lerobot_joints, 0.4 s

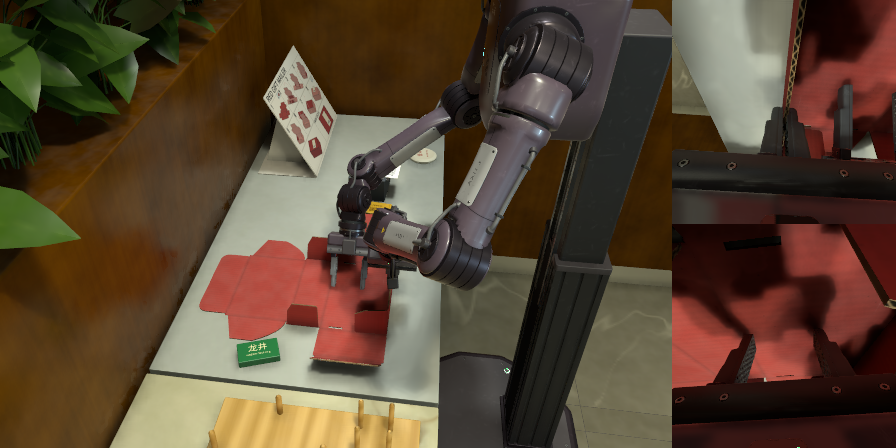R joints 11 7 -29 53 -46 -32 -25, 390 -3 18, 1 51 -86, -100 2 0, 60. L joints 23 31 -79 88 -35 -29 21, 281 0 64, 0 -41 -91, 100 -1 0, 3. Torso joints 901. Base. Camera 240 1082 1027, 13 -79 -60, -99 -15 -2
{"right_j1.pos": 11.2, "right_j2.pos": 7.2, "right_j3.pos": -29.0, "right_j4.pos": 53.5, "right_j5.pos": -45.9, "right_j6.pos": -32.2, "right_j7.pos": -25.0, "right_grip.pos": 55, "left_j1.pos": 22.8, "left_j2.pos": 31.2, "left_j3.pos": -78.6, "left_j4.pos": 87.7, "left_j5.pos": -35.1, "left_j6.pos": -28.7, "left_j7.pos": 20.6, "left_grip.pos": 2, "t1.pos": 900.8, "forward.pos": 0.0, "left.pos": 0.0, "turn_left.pos": 0.0}

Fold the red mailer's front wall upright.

{"right_j1.pos": 14.7, "right_j2.pos": 7.4, "right_j3.pos": -29.8, "right_j4.pos": 57.0, "right_j5.pos": -48.5, "right_j6.pos": -44.1, "right_j7.pos": -18.7, "right_grip.pos": 84, "left_j1.pos": 22.6, "left_j2.pos": 30.2, "left_j3.pos": -78.9, "left_j4.pos": 85.0, "left_j5.pos": -34.2, "left_j6.pos": -27.4, "left_j7.pos": 19.2, "left_grip.pos": 0, "t1.pos": 900.8, "forward.pos": -0.1, "left.pos": 0.0, "turn_left.pos": 0.0}
